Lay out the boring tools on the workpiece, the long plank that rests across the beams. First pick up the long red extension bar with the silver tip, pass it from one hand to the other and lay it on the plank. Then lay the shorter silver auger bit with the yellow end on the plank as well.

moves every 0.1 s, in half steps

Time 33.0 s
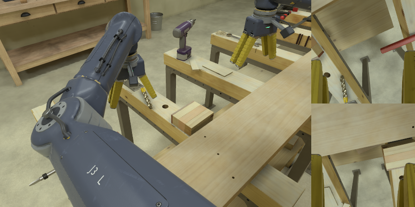C538 R583595426500600500406500465110e665553405 L478613400500600500406500465110e465566315

L500500500500500500496
L493502498500504500500
L482508495500512500490
L472514490501518501500
L465516489500522503483
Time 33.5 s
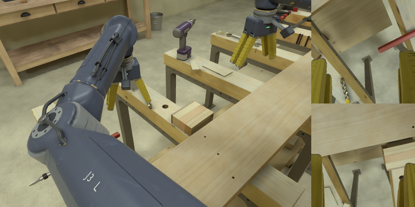C538 R583595426500600500406500465110e665553405 L473615398499600500403499474097e464567314

L459520488500528503500
L454522488501532501491
L451524485501534501500
L450524484501534504490
L451524485501534504500
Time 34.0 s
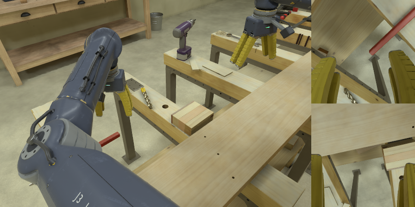C538 R583595426500600500406500465110e665553405 L460621394497600501400497505076e461572309

L450522486500534503490
L450524486500536503500
L450524486503534503489
L450524484503534503500
L448524485501534504493
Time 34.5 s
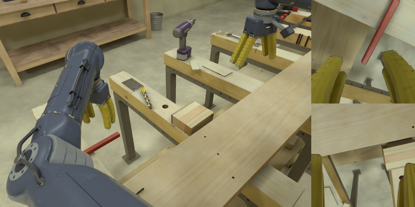C538 R583595426500600500406500465110e665553405 L447628390496600503407495537058e458575303

L445532485501534504500
L440542482500536503500
L436554480500534503500
L437562482503534503500
L441562483503532503500
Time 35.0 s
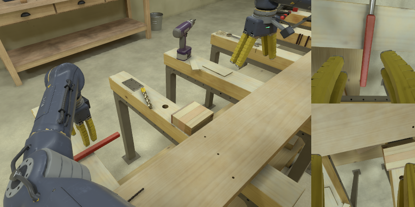C538 R583595426500600500406500465110e665553405 L432640386495600505422493563056e456579300

L445556485503528503500
L457546488503522503500
L466536490501516504500
L479522495500510503500
L493510498
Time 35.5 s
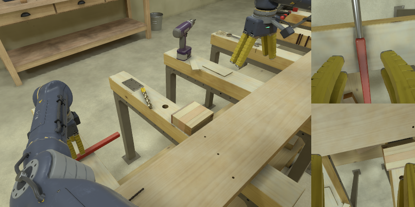C538 R583595426500600500406500465110e665553405 L421651383495600506436492576056e458581300

hold
hold
L500502500501500501497
L501516501
L503530503
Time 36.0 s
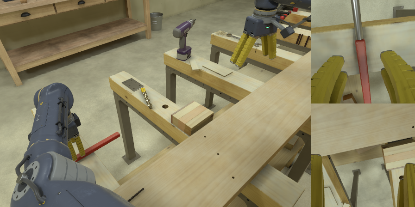C538 R583595426500600500406500465110e665553405 L421654383494600507436491576056e458582300

L506540503
L504544502500500500496
L503542503
L501536504
L500528503
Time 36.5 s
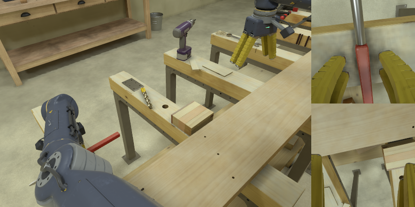C538 R583595426500600500406500465110e665553405 L422664383495600506436492576051e464583305

L497520500
L499510501
hold
hold
L500506500501500501460
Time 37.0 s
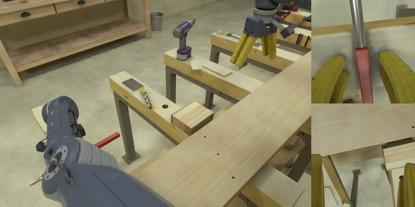C538 R583595426500600500406500465110e665553405 L421666383495600506436492577051e466583308

L499506501501500501460
L499506501500500500460
hold
hold
L500504500501500501460
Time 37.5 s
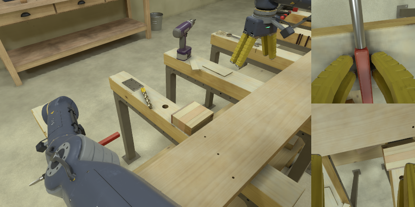C538 R583595426500600500406500465110e665553405 L421666383495600506436492577020e467582309

hold
hold
L500502500
hold
R497502497500496500497 L500490500
